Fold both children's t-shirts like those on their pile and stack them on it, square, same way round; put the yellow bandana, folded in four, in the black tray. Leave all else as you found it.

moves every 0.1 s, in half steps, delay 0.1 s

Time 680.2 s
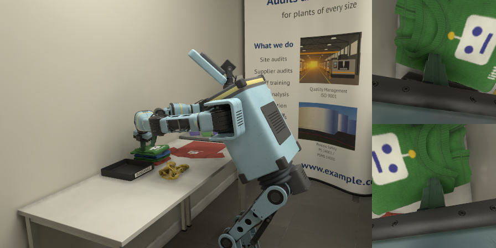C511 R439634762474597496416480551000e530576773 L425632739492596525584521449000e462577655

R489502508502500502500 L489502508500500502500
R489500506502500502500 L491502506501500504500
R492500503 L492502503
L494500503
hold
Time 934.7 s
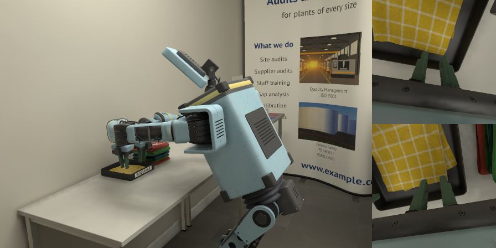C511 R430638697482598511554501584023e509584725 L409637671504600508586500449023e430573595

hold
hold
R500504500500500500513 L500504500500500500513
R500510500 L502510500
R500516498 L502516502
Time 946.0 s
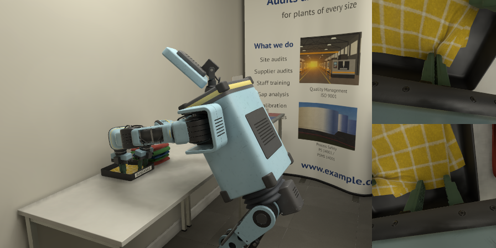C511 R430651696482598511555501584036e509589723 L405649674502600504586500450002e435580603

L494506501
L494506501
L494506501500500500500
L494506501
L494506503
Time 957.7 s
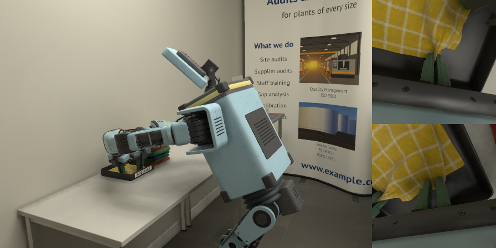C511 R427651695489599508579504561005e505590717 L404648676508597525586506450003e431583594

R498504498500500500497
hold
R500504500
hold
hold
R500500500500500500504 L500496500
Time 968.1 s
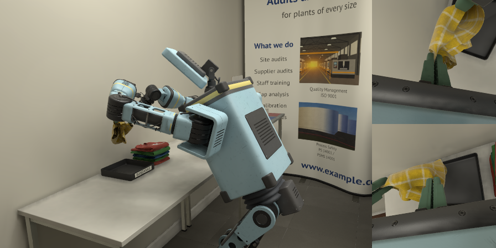C511 R416580695431572505541534584002e515566734 L401570676457581541570558458003e428541578

R501478480507502521500 L509444494514506512500
R501484480505502517500 L507450495514504510500
R499488482505502517500 L508456497511504508500
R500492486504500513500 L506466497507502507500
R500494490504500510500 L504476497505502505500
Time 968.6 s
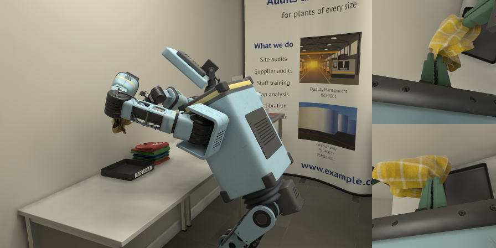C511 R416575690419558510536536586002e515567734 L404557675452571551562569463003e429537573

R499496494 L502488500
hold
hold
hold
hold
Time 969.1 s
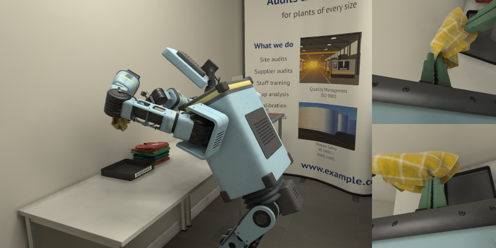C511 R416575689417555511535536586002e515568734 L404554674451569552561571464003e429537572

hold
hold
hold
hold
hold
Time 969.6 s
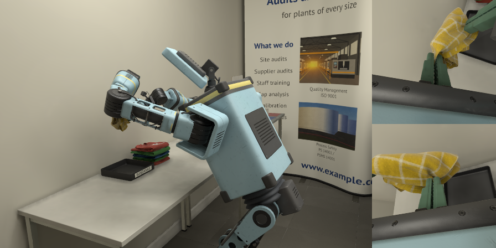C511 R416575689417555511535536586002e515567734 L404555674451569552561571464003e429537572

hold
hold
hold
hold
hold
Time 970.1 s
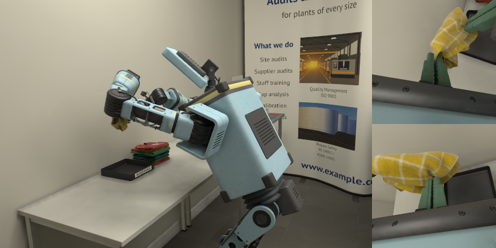C511 R416575689417555511535536586002e515567734 L404555674451569552561571464003e429537572

hold
hold
hold
hold
R500500498500500500540
R499502496500500500540
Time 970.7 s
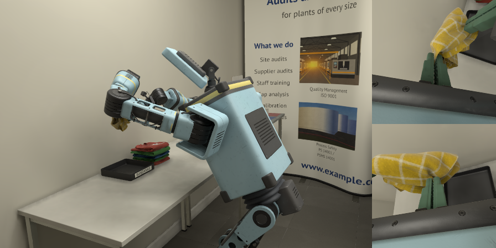C511 R416575689417555511535536586002e515567734 L404555674451569552561571464003e429537572

R499502494500500500538
R501504494
R507508495501500504500
R515512495504502510500
R528518495505502515500
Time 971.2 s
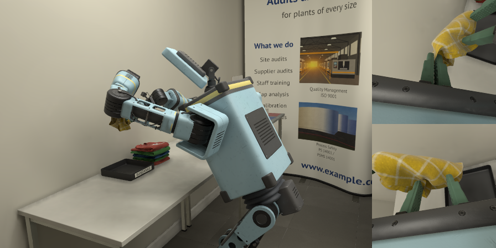C511 R417576688416554511535537586045e515569735 L404554674451569552561571464003e429537572

R537526492505500517500
R537530488505500519500e527536518
R532532487506502523500e522538511
R526536484508504525500e515544504
R521538482508504523500
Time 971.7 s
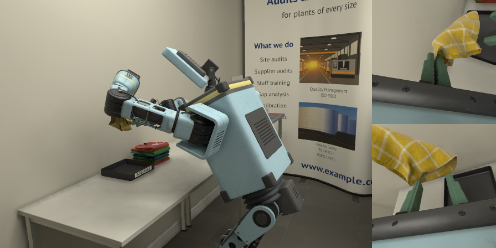C511 R426583685408536515529538588045e521580738 L404554674451569552561571464003e429537572

R514530484505502519500
R508520489504500513500 L500498500
R505512493503500508500
R502504498
hold
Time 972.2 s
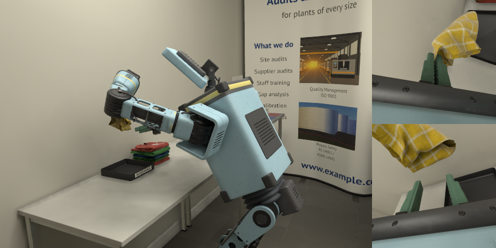C511 R429589682404523518525538589045e522587737 L404554674451569552561571464003e429537572

hold
hold
hold
hold
hold
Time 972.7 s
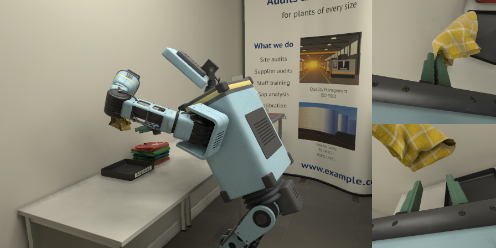C511 R429589682404523518526538589045e522587737 L404554674451569552561571464003e429537572

hold
hold
hold
hold
hold
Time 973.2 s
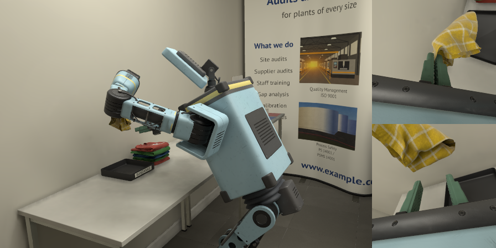C511 R429589682404523518526537589045e522587737 L404554674451569552561571464003e429537572

hold
hold
hold
hold
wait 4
R500502500500498502493 L500498498
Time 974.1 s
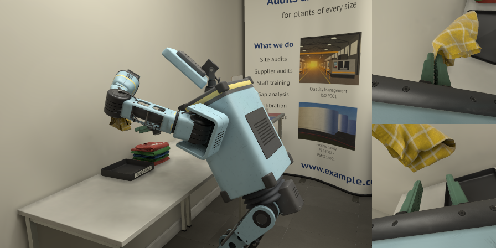C511 R429589682404523518526537589045e522587737 L404554674451569552561571464003e429537572

R500502498503496504500 L499496496
R498504498507492505496 L501494494
R497504496509490507500 L501492492
R497504496510486509500 L500492490
R497504494510484511500 L500492490
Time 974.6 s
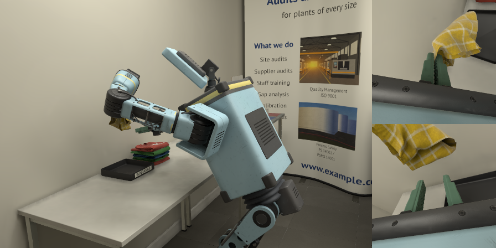C511 R428590681402518512518534592034e525588739 L404553673451569552561571464003e429536571

R495506495512482512500e523500515 L500490490
R495506493514480514500 L500490488
R495502493514480514500 L500490488
R494504491514480514500 L500492488
R492502491516478514500 L500490488
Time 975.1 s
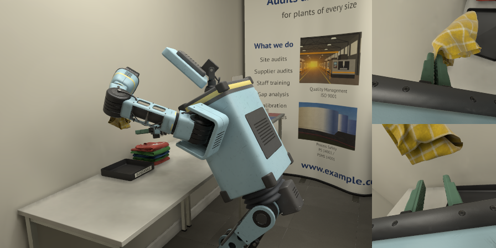C511 R427591679400506497498523597034e531589742 L404551670451569552561571464003e429536568

R492502491516478514500 L500490490
R492500491515480516500 L500490490
R492502491515480516500e511508504 L500490490
R490500491514478514500e509506503 L500490490e502492488
R490498489514478514500 L500492490
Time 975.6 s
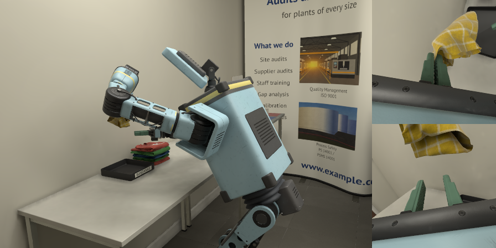C511 R425592677403494477477507597034e534591743 L404548667451569552561571464003e429535566

R490498489507482515500 L501494492
R490500487496484515500 L501498496
R488496488492484515500 L500498498
R488494488490484516500
R488492486490484516500
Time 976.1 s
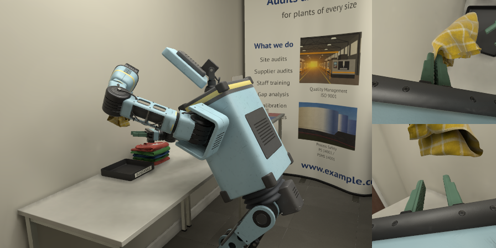C511 R422591674409482462461501592034e536607736 L404547665451569552561571464003e429534564

R486490486492484515500
R484490490492486515500
R485490492492486513500
R484488490492486515500
R484486488492486515500
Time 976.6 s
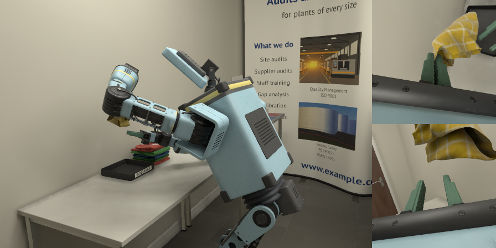C511 R418589671419468451448502585034e534630709 L404547665451569552561571464003e429534564

R484488488492486513500
R486488490494488513500
R488490490496490511500
R490492491495492509500
R491492495495494507500
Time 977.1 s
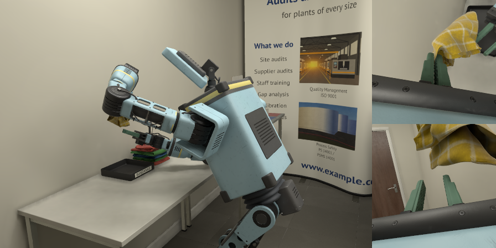C511 R414587668429456445438500579034e526632698 L404547665451569552561571464003e429534564

R493494497497496505500
R497496496
hold
hold
Re500494514
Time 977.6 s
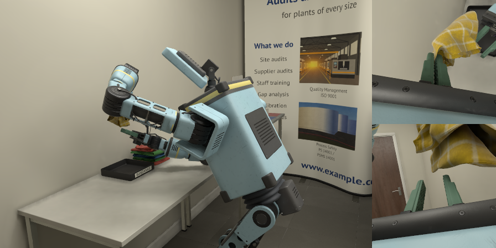C511 R413586667432453444436500577034e525631696 L404547665451569552561571464003e429534564

Re502488534
Re503484544
Re501482544
R500500500e501480540
R500500500500498500500e500478536
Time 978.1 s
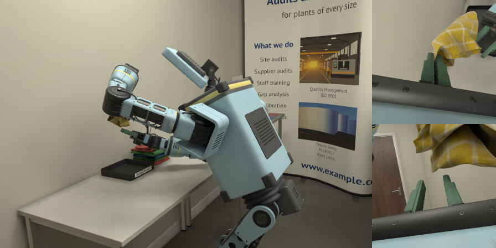C511 R413586667432453444436500577034e525627706 L404547665451569552561571464003e429534564

Re500478535
Re500478535
R500502500e499478533 L500500500
Re499476529
Re498476527
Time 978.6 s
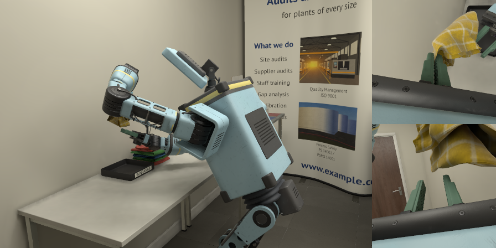C511 R413586667432453443436500577034e525621714 L404547665451569552561571464003e429534564

Re496476527
Re496476527
Re496474525
Re496472523
R500500500500500498500e496470523
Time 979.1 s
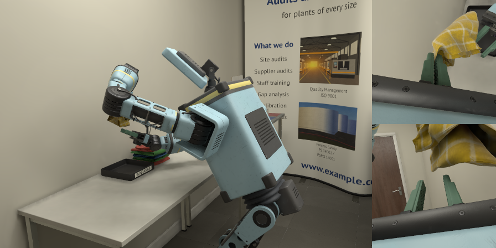C511 R413586667432453443436500577034e524614721 L404547665451569552561571464003e429534564

Re494468523
Re493470519
hold
R500500500
hold
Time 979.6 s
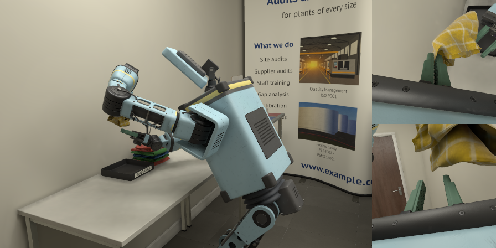C511 R413586667432453443436500577034e523609725 L404547665451569552561571464003e429534564

hold
R498492498
R495484497
R495474497
R495472497
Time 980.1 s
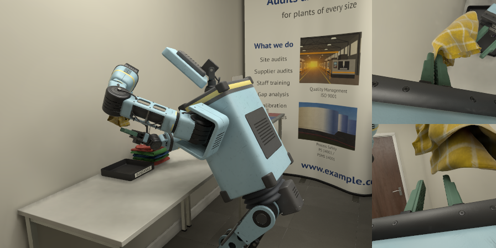C511 R412583667432453443436500577034e522608725 L404547665451569552561571464003e429534564

R493470497
R493472497
R495474497
R497480496
R498488498
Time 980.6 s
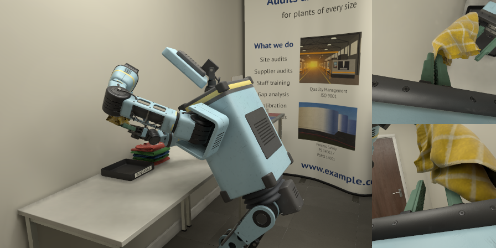C511 R411576666432453443436500577034e520605725 L404547665451569552561571464003e429534564

hold
hold
hold
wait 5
R500498500500500500493
R498498498
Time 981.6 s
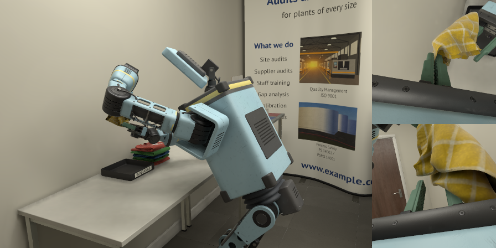C511 R411575666432453443436500577027e520605725 L404547665451569552561571464003e429534564

R498496498500500500493
R498496498
R500496498500500500493
hold
R500500500500500500495
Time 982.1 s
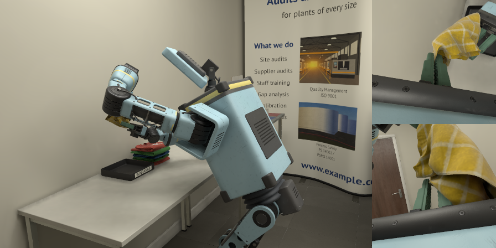C511 R410575665432453443436500577013e519604725 L404547665451569552561571464003e429534564

hold
R500500500500500500497
hold
R500500500500500500497
hold
hold
L500500500500500500509
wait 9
R507502503502502500500
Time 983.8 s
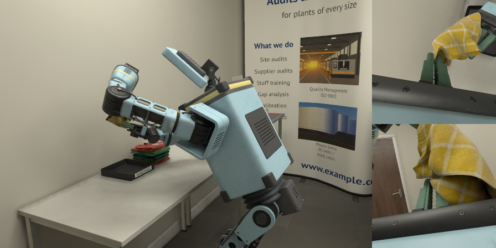C511 R410575665432453443436500577008e519604725 L404547665451569552561571464004e429534564

R513504506502504498500
R520508511503506495500
R524510512505506493500
R526510512505506493500
R526510512505506493500
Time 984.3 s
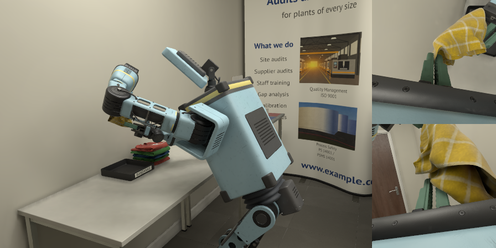C511 R416577668427458445440500580008e526607729 L404547665451569552561571464004e429534564

R527512514507506493500
R527512514507506493500
R522508511505506493500
R517506507503504495500
hold
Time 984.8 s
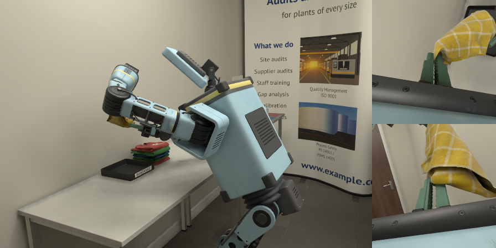C511 R422579671422466447444500583008e534610732 L404547665451569552561570464004e429534564

hold
hold
hold
hold
hold
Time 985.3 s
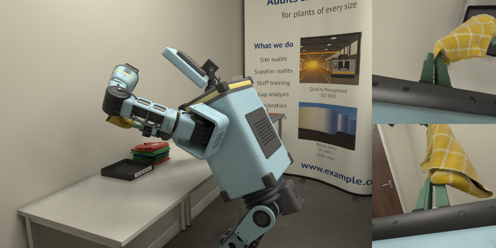C511 R422579671422466447444500583008e534610733 L404547665451569552561570464004e429534564

hold
hold
hold
hold
hold
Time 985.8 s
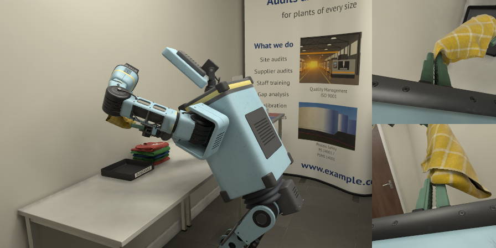C511 R422579671422466447444500583008e534610733 L404547665451569552561571464004e429534564

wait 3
R505504503500502498500
R509506507
R513508508502502498500
R515508508504504497500
R516510510503504495500
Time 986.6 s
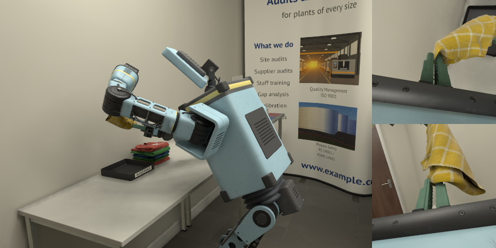C511 R425581673420468449446500584008e537611733 L404547665451569552561571464004e429534564

R516508510
R513506508502502498500
R509506507502502498500
R505504505
R502502502
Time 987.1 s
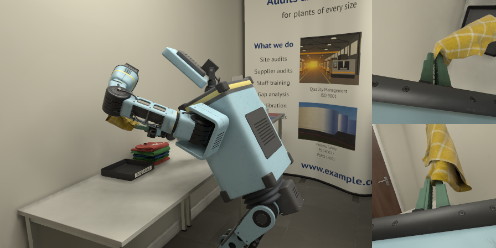C511 R428582675419471450447500585008e541612735 L404547665451570552561570464004e429534564

hold
hold
hold
hold
hold
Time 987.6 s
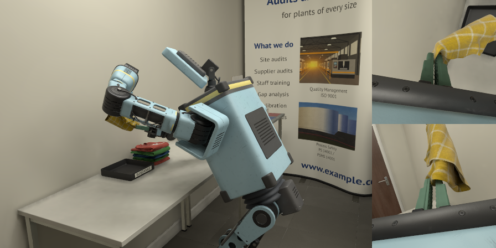C511 R428582675419471450447500585008e541612735 L404547665451570552561570464004e429534564

hold
R502502502500502498500
R507506505502502498500
R511510506502502498500
R513512508501502496500
R513514508503502495500
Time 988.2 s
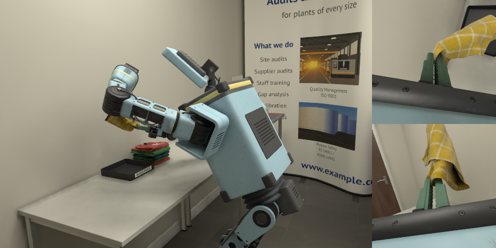C511 R429584676418472451449500586007e544613735 L405547665451570552561570464004e429534564

R513514508503502495500 L500498500502500500509
R511512506501502496500
R509506507502502498500 L500500500
hold
hold
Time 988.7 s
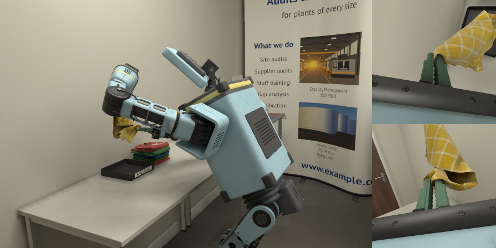C511 R432586678416476452450500587007e547613736 L404547665451569553561571464004e429534564

hold
hold
hold
hold
hold
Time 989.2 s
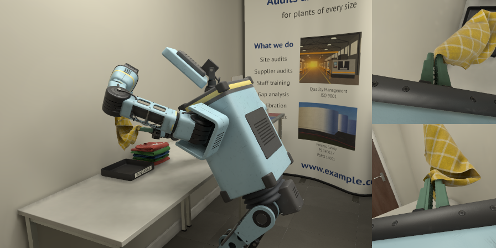C511 R432586678416476452450500587007e547613736 L404547665451569553561571464004e429534564

hold
hold
hold
hold
hold
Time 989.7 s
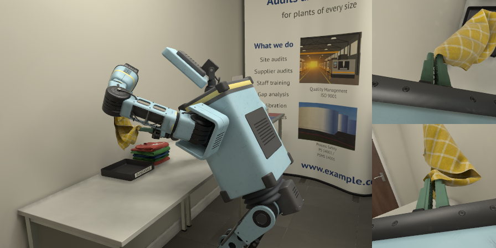C511 R432586678416476452450500587007e547613736 L404547666451569553561571464004e429534564

hold
hold
hold
hold
hold
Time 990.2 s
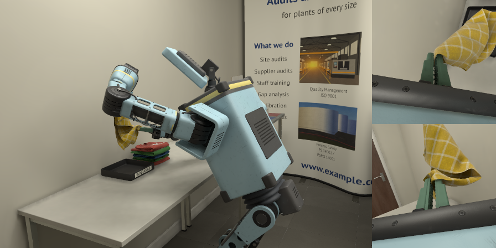C511 R432586678416476452450500587007e547613736 L404547666451569553561571464004e429534564

hold
L500500500500500500504
hold
L500500500500500500504
hold
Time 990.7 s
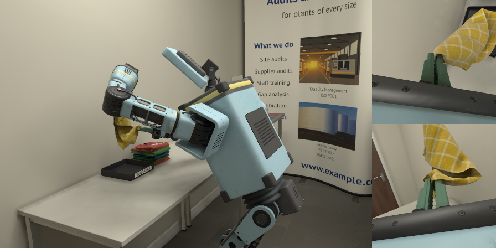C511 R432586678416476452450500587007e547613736 L404547666451569553561571464003e429534564

hold
hold
hold
hold
hold
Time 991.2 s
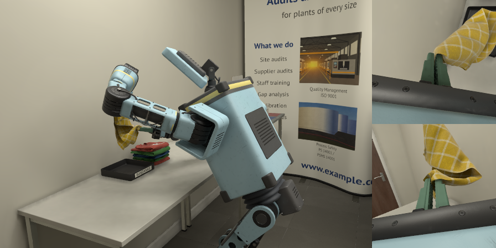C511 R432586678416476452450500587007e547613736 L404547666451569553561571464003e429534564

hold
R500506498502502498533
R500512498503502493500
R500516498506502489500
R500516498508504485500
R500514498509506482500
